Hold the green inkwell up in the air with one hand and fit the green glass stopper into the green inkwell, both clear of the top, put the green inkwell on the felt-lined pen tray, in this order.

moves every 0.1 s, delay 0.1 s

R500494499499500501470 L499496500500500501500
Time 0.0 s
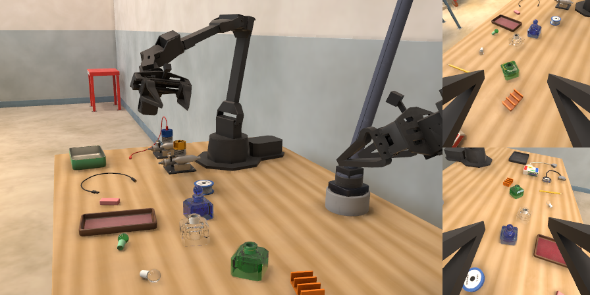C516 R473551503537551423419477446066 L546550401434556550566512575066

R498494495501499501500 L497496500496502503500
R495492488505498500500 L494495500490506506500
R490494478511498499500 L490497501482513509500
R486499470518498497500 L487502501474519510500
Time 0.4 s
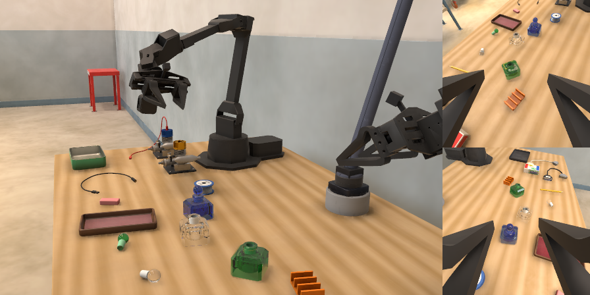C516 R471550501538555426419481444037 L545550401434558549569520570066

R483505463524499497500 L485508502468524511500
R481511459527501498500 L484512503466527511500
R480516455528503501500 L484513503465529511500
R479520453527506503500 L483514503466530511500
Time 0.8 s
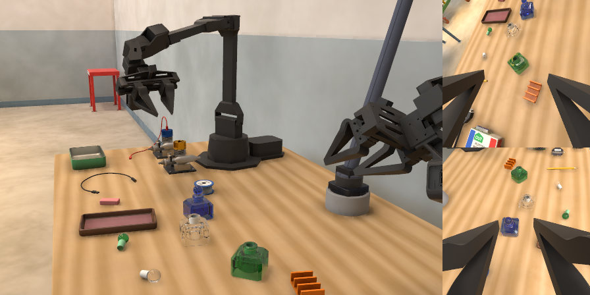C516 R467553491541570441418499443036 L542554401440566545579544542066

R479522452526508505500 L483513504466531511500
R479524452524511507500 L482513505467531512500
R481525453522513509500 L481513506468532512500
R483526453520515511500 L480512507468533512500
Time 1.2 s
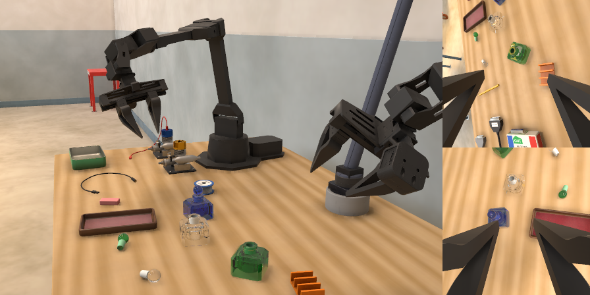C516 R460562478533586460412512453036 L538559402446575538580560495066

R485527454517516513500 L480512509469534512500
R487529454515517514500 L480512510469534512500
R488530454512518515500 L479513512470534512500
R490531454509519516500 L478513513470534512500
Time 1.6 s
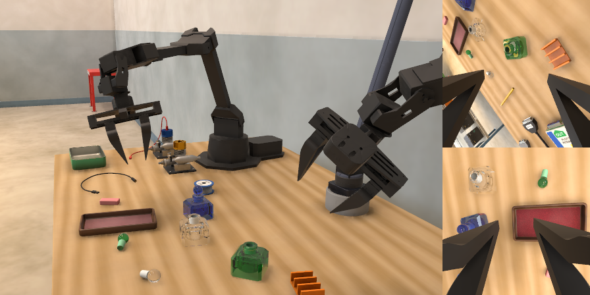C516 R454574463513596476403507476036 L532566405450581530558557442066

R492533457506518516500 L478514515471535512500
R495536460504517515500 L478515517471536512500
R498537469502513512500 L478516519472537512500
R500536480502509508500 L477517521472537512500
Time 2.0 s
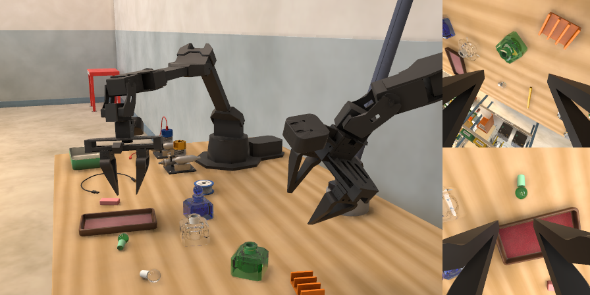C516 R452587451495599484400494496036 L527572409451584523524538411066

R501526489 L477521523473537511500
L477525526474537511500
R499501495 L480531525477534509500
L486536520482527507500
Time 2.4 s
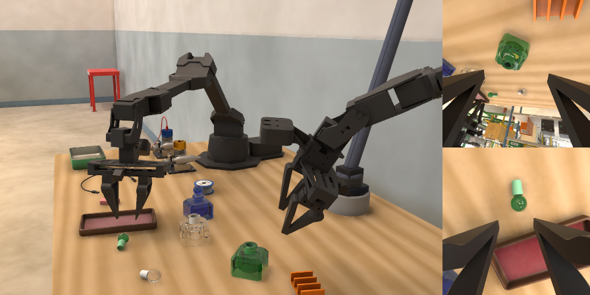C516 R452595449491599486400491499036 L522579415451585518488514402066

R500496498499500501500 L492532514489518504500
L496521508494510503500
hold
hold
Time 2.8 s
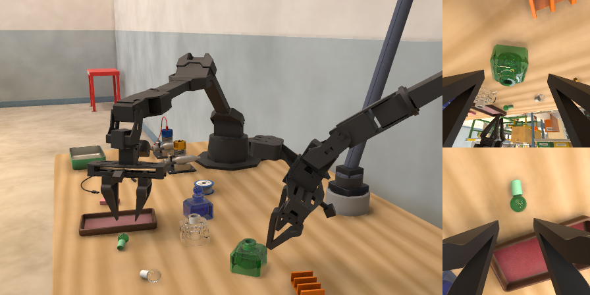C516 R452595449491599486400491499036 L519588419450585517468500405066

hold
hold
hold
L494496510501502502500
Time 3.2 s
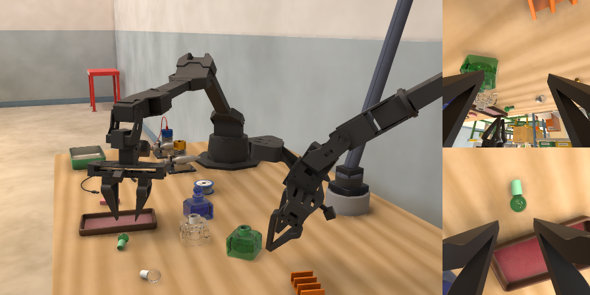C516 R452595449491599486400491499036 L519589419450585517468500405066

L490494521502503503500
L487492534502504504500
L488492543502505504500
L491495544502506504500
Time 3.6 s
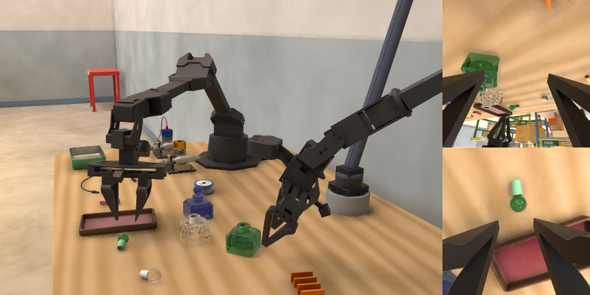C516 R452595449491599486400491499036 L518588424450584519466500406066

L494496538
L495496527
L495495516501502502500
hold
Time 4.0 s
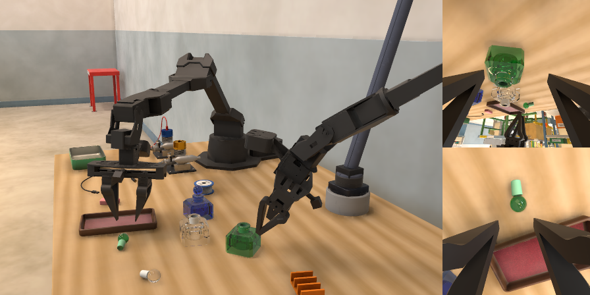C516 R452595449491599486400491499036 L517588434449583522462501408066

L496495505
R500495497499500502500 L496496504
R499501495499500504500 L494498507501501502500
R498507492500500508500 L491501511501502502500
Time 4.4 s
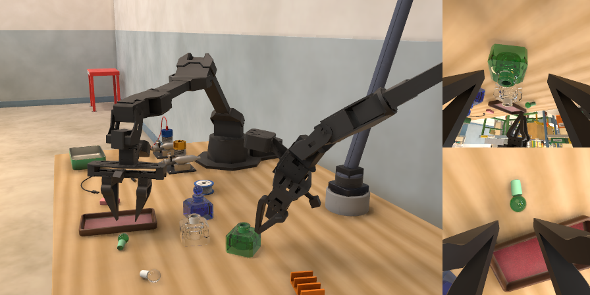C516 R452596449490599487401490499036 L517589435450584522461500408066

R496513490501501518500 L488506516501504503500
R495515488502501525500 L485511519501505503500
R496514488499498513500 L482515517501505503500
R498513490495494495500 L479517514
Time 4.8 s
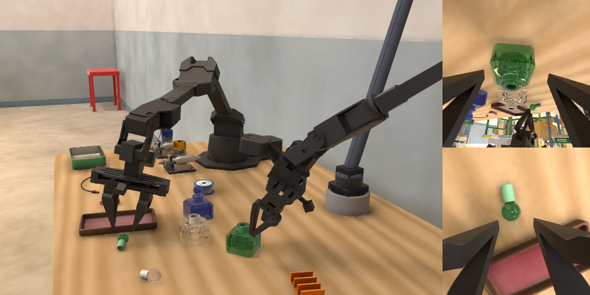C516 R451601447472595489404472500036 L514593439449583524457500410066

R496508493493494484500 L480517511
R494501495492496484500 L482514508
R495495495493499490500 L485510507
R496493494 L488506506
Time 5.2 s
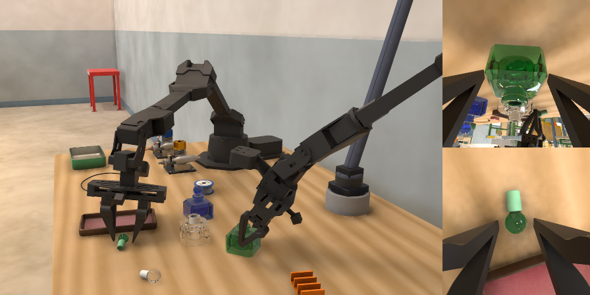C516 R451605446488598483401487495036 L510599441450583525456500410066

R498493495496500498500 L490502505
hold
hold
hold
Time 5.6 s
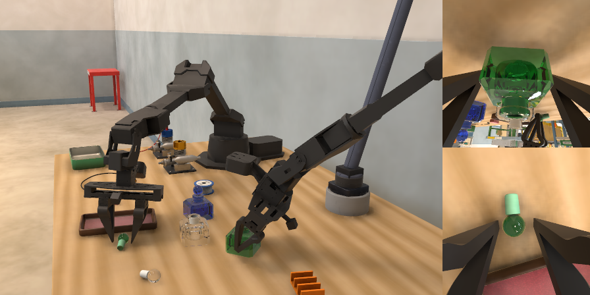C516 R451605445490598482401489495036 L509601442450583525456500410066

R498493497498500500464 L495494503501500502460
L495494503501500502460
L495494503501500502460
L495494503502500502460
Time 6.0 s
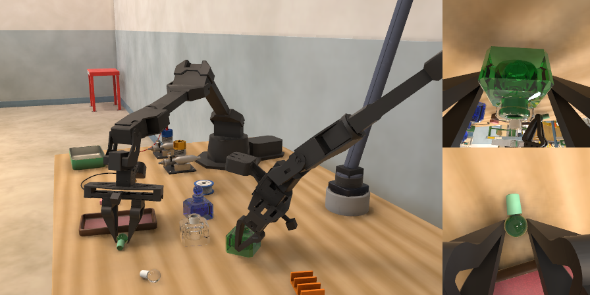C516 R451605445490598482401489495020 L509601442450583524456500410055

L495494503501500502490
L495494503501500502490
R498487497498499501500 L495491503502500502490
R499463493495495502500 L493478504503500504500
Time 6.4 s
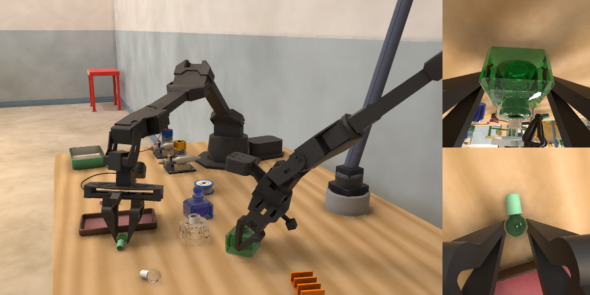C516 R451605445490598482401489495020 L508601442450583524456500410055

R502437490492488502500 L490463506503500506500
R511424491490476501500 L490453506
R520418493489464500500 L489445506
R526422495487455500500 L492441507504500508500
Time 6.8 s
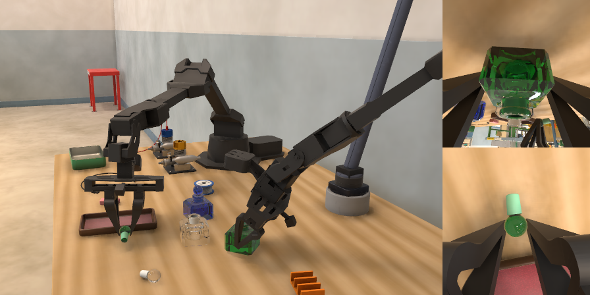C516 R453599445494598479403490479020 L508599442450583524456499410055

R529432498486452501500 L495443507504501507500
R531441500484451501500 L497444507
R532444501482452502500 L499444507503502506500
R532445500479452503500 L500444507
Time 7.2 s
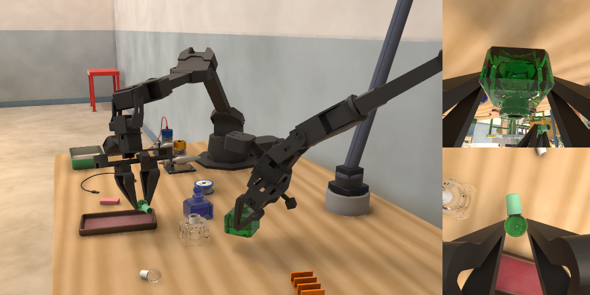C516 R462587444509595471427487433020 L508590442449583524456499410055

R532446501478453504500 L501444506503503506500
R531447501476455505500 L504446506
R530447502474456506500 L508448506503504505500
R530447502471457507500 L514454506503505504500
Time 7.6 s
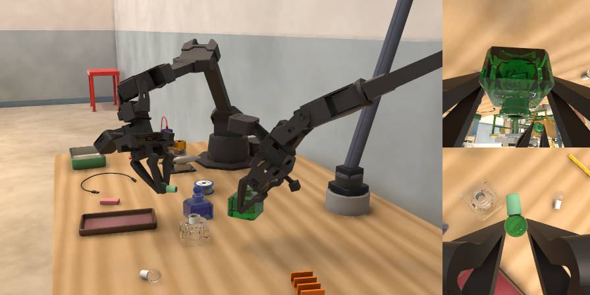C516 R474578445527588462477468408020 L510582443450583525453498412055

R529447502469458508500 L518460505503507503500
R530448503467459509500 L518465505503507503500
R531449504466460511500 L516471504
R531449505464462512500 L511475504503504503500
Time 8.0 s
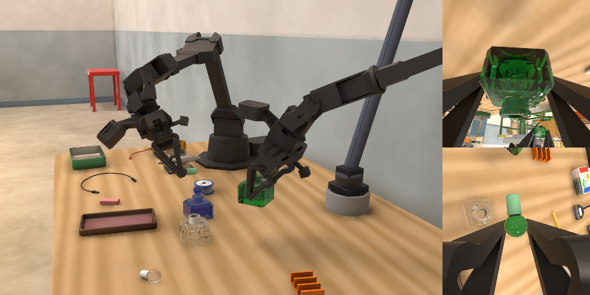C516 R483570445541579454523442422020 L515577444453584528447499415055

R530450505463464513500 L506477503503502504500
R529450506461466514500
R528451507460468516500
R527451508458470518500
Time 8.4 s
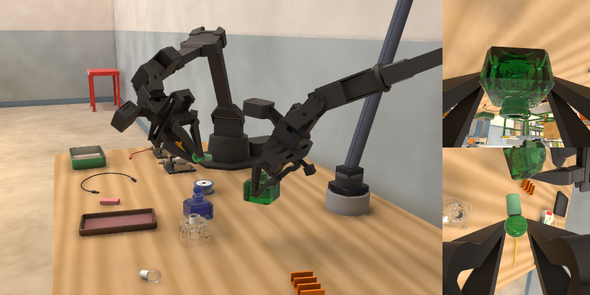C516 R491563446551567446557427463020 L517576445454584529446499416055

R526451508457472519500
R524452508457475521500
R523454508456478522500
R521456509456481524500
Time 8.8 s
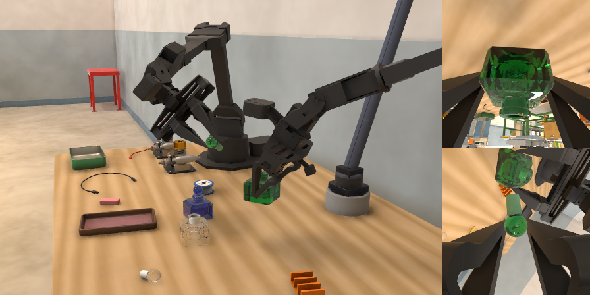C516 R498556448556553437576437514020 L517576445454584529446499416055

R520459509456483526500
R520463508457486528500
R523469505460489529500
R529484497468492525500
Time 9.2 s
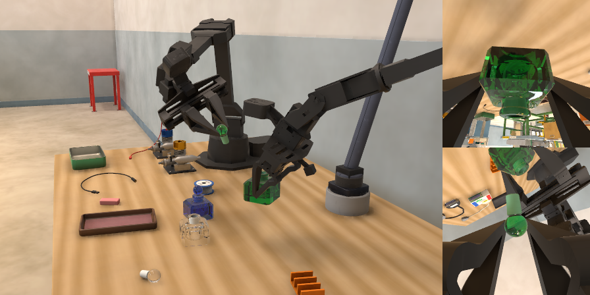C516 R503551449555542428583470547020 L517576445454584529446499416055

R534499490478495518500
R531504489488498511500
R522503492494499505500
R512503496
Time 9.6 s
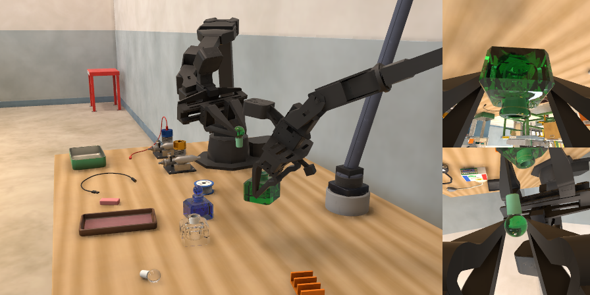C516 R512552447552536422583499555020 L517576445454584529446499416055

hold
hold
hold
R504501498
R506504496
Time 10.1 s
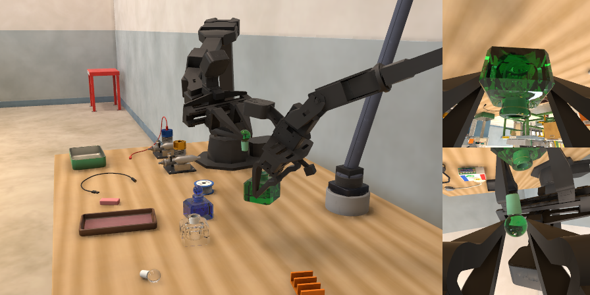C516 R513553446552536422583500556020 L517576445454584529446499416055

R510508493499501499500
R514511492
R517513491498501498500
R518514491
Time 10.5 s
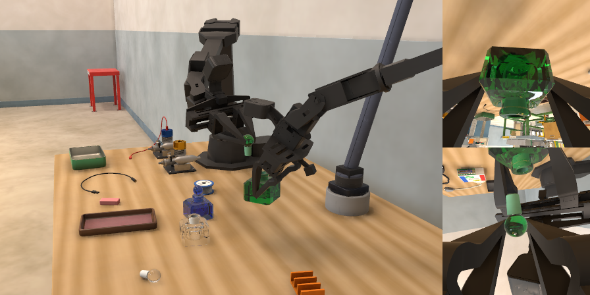C516 R515555444552535422583500555020 L517576445454584529446499416055

R515508489497500498500
R512500489497500499500
R508495491497500499500
hold
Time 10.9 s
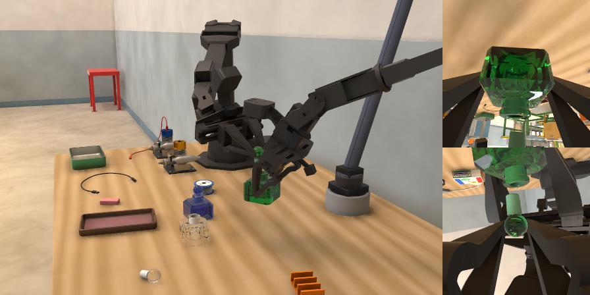C516 R520560441552534422583500555020 L517576445454584529446499416055

hold
hold
R501495500498498501500
R501500503499497502500
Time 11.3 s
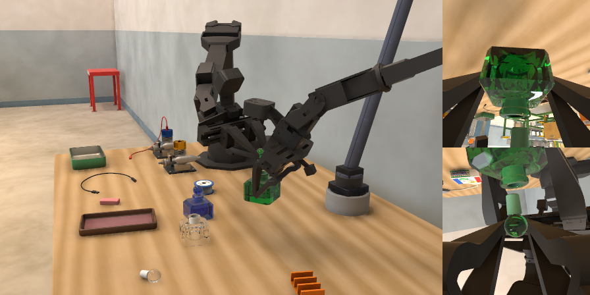C516 R521560441552533422583500555020 L517576445454584529446499416055

R502502504499498502500
R502503503500500501500
R501504502500502500500
R501504500
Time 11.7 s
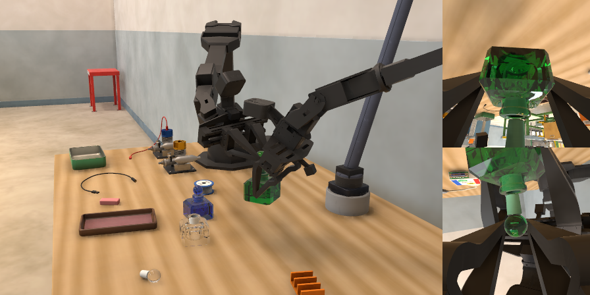C516 R521562442553534422582501557020 L517576445454584529446499416055

hold
R501501500
hold
hold
